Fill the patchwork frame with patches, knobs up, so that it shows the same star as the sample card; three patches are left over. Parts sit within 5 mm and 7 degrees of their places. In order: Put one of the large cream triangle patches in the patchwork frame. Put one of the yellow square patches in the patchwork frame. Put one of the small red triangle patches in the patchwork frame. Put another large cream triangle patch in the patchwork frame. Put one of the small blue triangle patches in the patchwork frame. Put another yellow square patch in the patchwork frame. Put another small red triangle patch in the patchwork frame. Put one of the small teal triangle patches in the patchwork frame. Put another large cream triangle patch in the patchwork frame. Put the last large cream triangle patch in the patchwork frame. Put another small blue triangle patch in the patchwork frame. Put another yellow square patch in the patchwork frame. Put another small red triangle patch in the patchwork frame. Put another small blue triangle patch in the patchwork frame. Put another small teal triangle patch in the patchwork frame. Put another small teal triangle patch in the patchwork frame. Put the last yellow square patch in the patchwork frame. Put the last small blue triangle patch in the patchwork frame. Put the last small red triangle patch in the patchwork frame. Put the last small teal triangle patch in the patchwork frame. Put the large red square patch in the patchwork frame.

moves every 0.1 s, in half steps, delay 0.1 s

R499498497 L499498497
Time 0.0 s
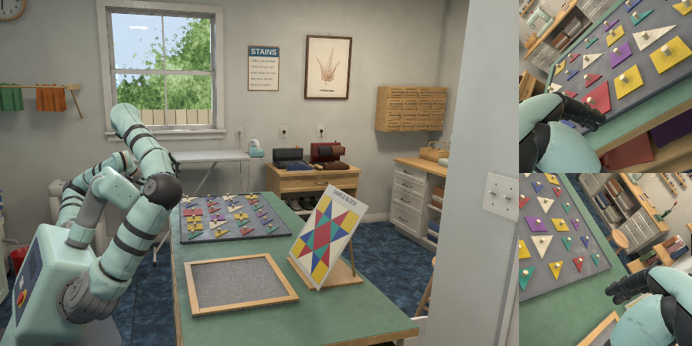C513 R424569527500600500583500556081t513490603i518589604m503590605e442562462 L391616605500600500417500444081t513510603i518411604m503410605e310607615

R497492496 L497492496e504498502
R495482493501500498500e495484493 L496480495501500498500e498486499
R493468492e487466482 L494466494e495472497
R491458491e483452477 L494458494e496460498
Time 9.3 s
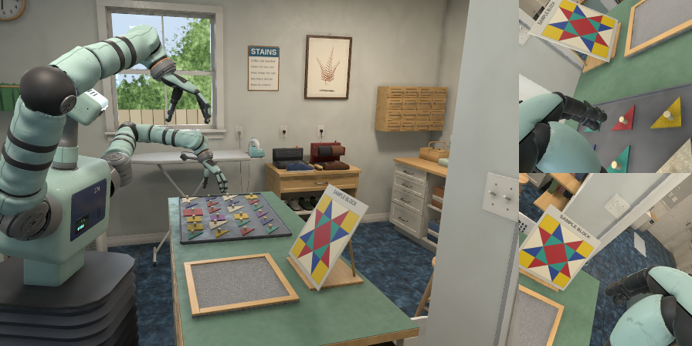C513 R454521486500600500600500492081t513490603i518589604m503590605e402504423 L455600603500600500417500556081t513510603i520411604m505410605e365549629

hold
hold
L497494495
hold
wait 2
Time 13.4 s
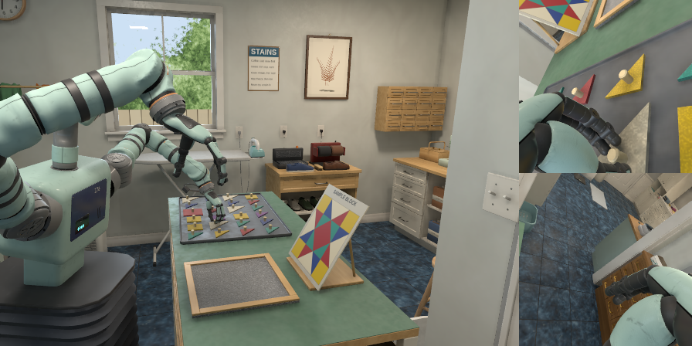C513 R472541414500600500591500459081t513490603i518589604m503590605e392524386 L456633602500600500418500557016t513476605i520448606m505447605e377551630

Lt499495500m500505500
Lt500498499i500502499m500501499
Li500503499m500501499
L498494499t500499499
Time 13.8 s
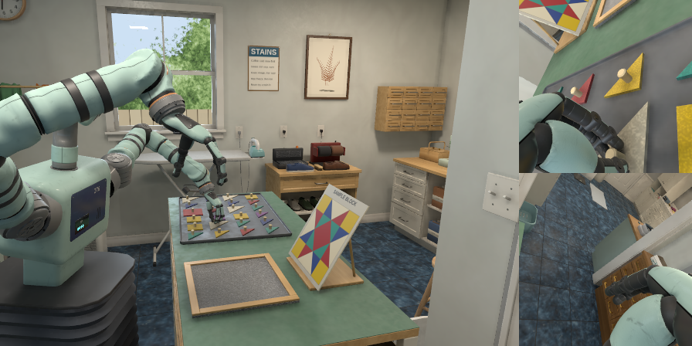C513 R472541414500600500591500459081t513490603i518589604m503590605e392524386 L456633602500600500418500557007t513471605i520453606m505451606e377551630

L498480499
L498462499i500501500
L499446498
L497442497
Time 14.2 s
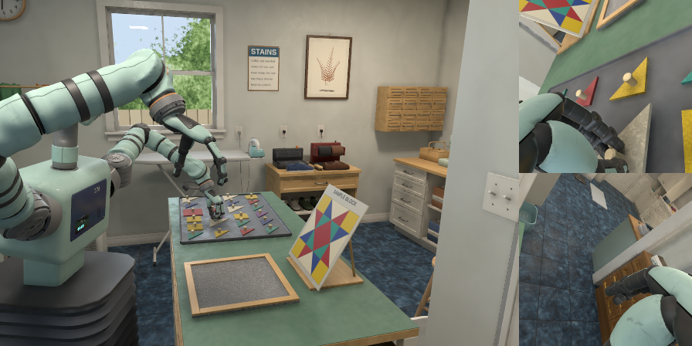C513 R472541414500600500591500459081t513490603i518589604m503590605e392524386 L456629603500600500418500557006t513472604i520454605m505451605e375550630

L497462497
L498486499
hold
hold
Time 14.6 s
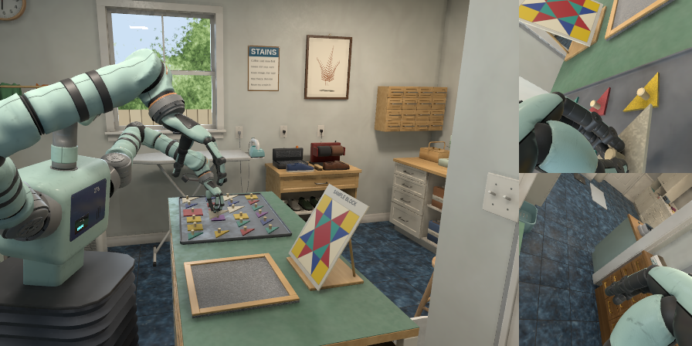C513 R472541414500600500591500458081t513490603i518589604m503590605e392524386 L456621602500600500418500557006t513472604i520454606m505451605e372549630

hold
hold
L512490487500496500500
L529482471500492500500
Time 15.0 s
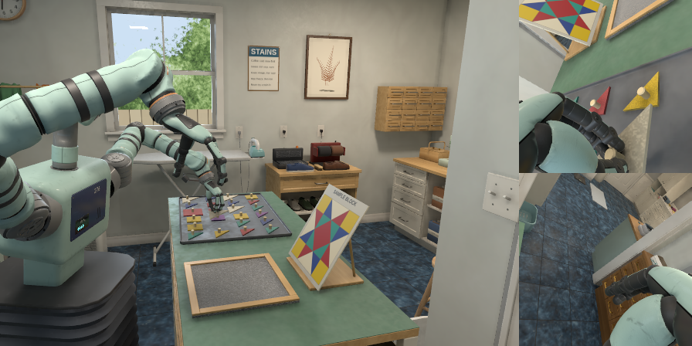C513 R472541414500600500591500459081t513490603i518589604m503590605e392524386 L456622602500600500418500557006t513472604i520454606m505451605e372549630

L554480449501486498500
L575482426499478498500
L581488411499474498500
R499498498 L582492402499474498500e608516485
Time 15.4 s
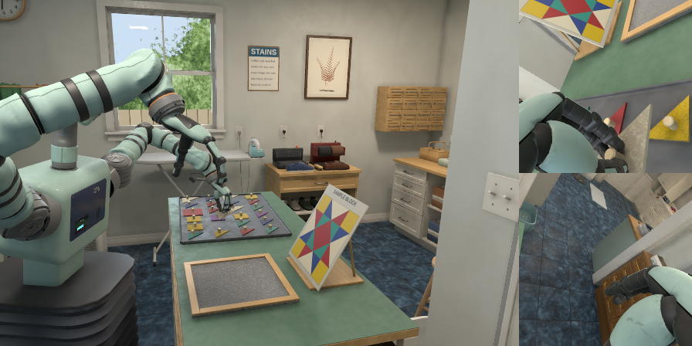C513 R472541414500600500591500458081t513490603i518589604m503590605e392524386 L467618592500600500412500547006t513472604i520454605m505451605e384550630

L576494399499474496500e614512472
L571494395499472496500e616508458
L564496391499472496500
L561496388499472496500
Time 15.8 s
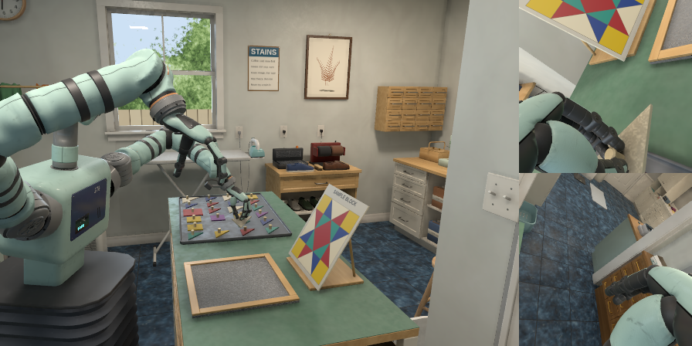C513 R473541414500600500591500458081t513490603i518589604m503590605e392524386 L485618570500600499404501528006t513472604i520454605m505451605e408553624

L555496385499472496500
L550496381499472496500
L542496379499472496500
L535494377499472496500e584502380
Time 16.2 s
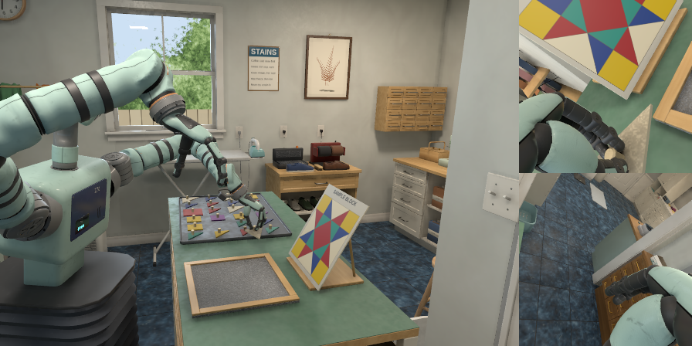C513 R473541414500600500591500458081t513490603i518589604m503590605e392524386 L498618544502600498400502507006t513472604i520454605m505451605e432555607

L529496375501474496500e569494372
L523500375501474496500
L517514380501474496500
L511528393501478496500
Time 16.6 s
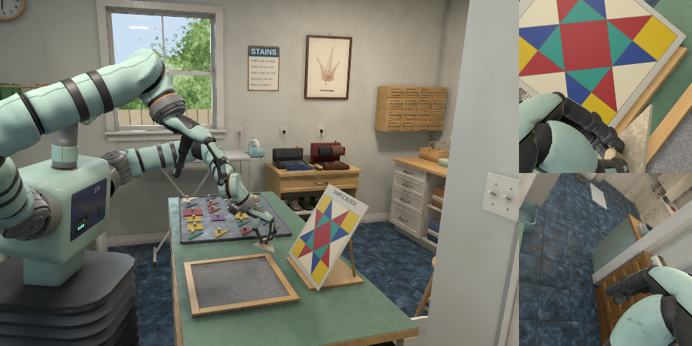C513 R472541414500600500591500458081t513490603i518589604m503590605e392524386 L505618517504600499401504486006t513472604i520454605m505451605e447555579

L505530423499484496500
L500524454499490498500
L499512481
hold
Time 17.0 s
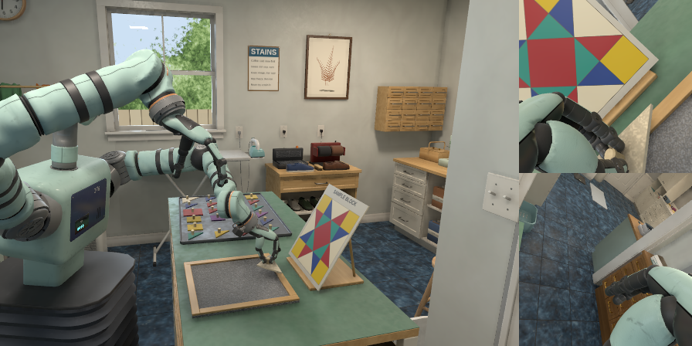C513 R473541413500600501591500458081t513490603i518589604m503590605e392524386 L507625499506600500404505473006t513472604i520454605m505451605e451560559

L497498503
hold
hold
hold
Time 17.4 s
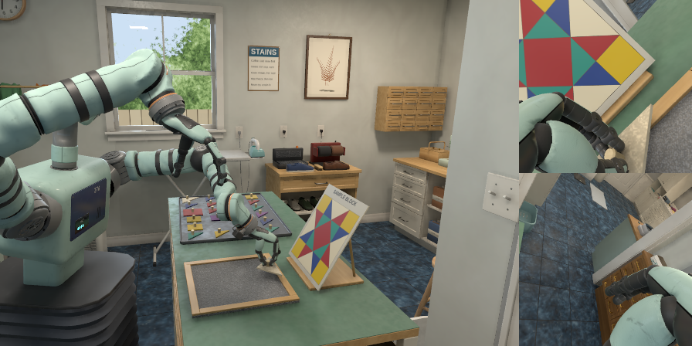C513 R472541414500600500591500459081t513490603i518589604m503590605e392524386 L507625498506600500404506473006t513472604i520454605m505451605e452561558

L498496506
hold
hold
L497498503
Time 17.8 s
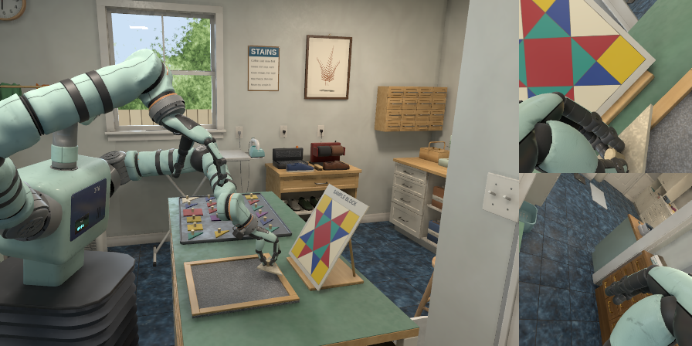C513 R472541414500600501591500458081t513490603i518589604m503590605e392524386 L507625498506600500404506473006t513472604i520454605m505451605e452561558

hold
hold
L496512501
L496528499
L496530501
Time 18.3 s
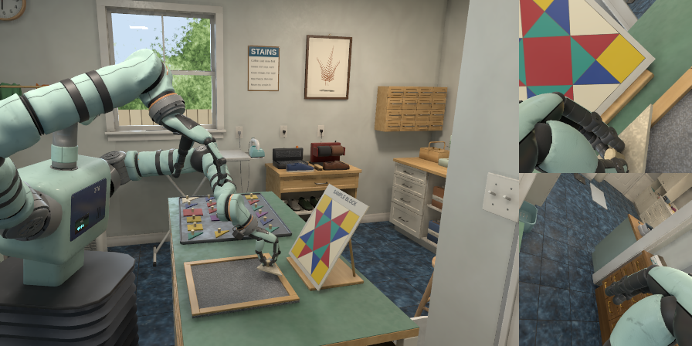C513 R472541414500600500591500459081t513490603i518589604m503590605e392524386 L507627498506600500404506473006t513472604i520454605m505451605e452562558

L498520501499498498500
L499510502
L501502502
L503500505
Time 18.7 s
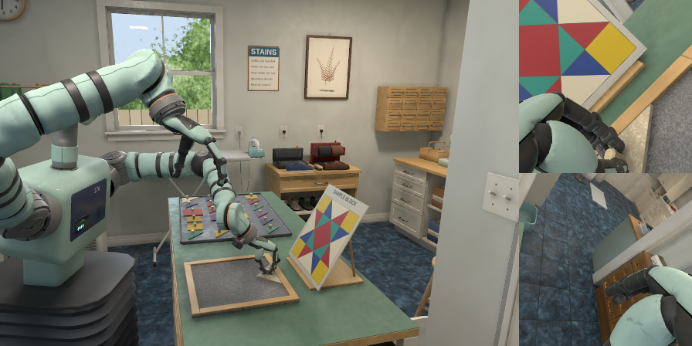C513 R473541414500600500591500459081t513490603i518589604m503590605e392524386 L507632498507600499404506473006t513472604i520454605m505451605e452565557

hold
L499498502
hold
hold
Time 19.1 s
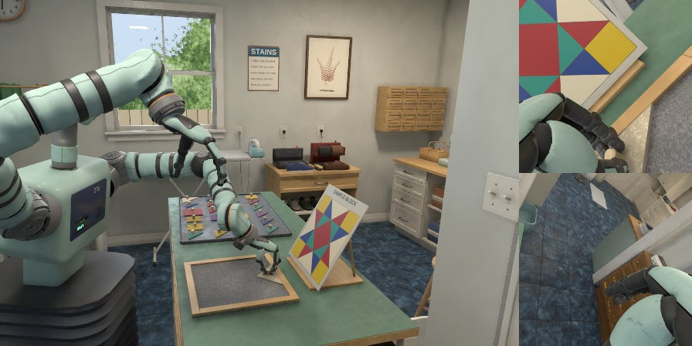C513 R472541414500600500591500459081t513490603i518589604m503590605e392524386 L508633498507600499404506473006t513472604i520455605m505451605e452566557

hold
L499498504t500502500i500496500m500497500
Lt500507501i500489501m500491501
L499496502t500511500i500485500m500487500
L498494501i500486500m500489500
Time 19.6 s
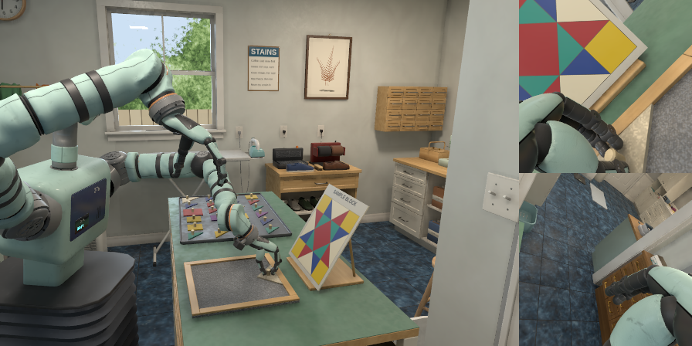C513 R472541414500600500591500459081t513490603i518589604m503590605e392524386 L508633499507600499404506473015t513475605i520449606m505447605e452566557

hold
L498494501
L498490501i500499500
L497474503
